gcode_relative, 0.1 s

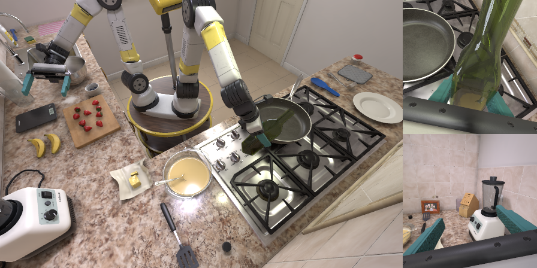R 438 -305 1282, 90 42 -10, 43 -86 26, 110. L 372 569 1134, -6 57 -82, 99 15 4, 58. Camera 844 415 1732, -58 -14 -80, -21 98 -2

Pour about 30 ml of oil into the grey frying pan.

T2 G91 G1 X-19.7 Y-2.6 Z-2.8 A-2.7 B-0.6 C2.6 S48.0
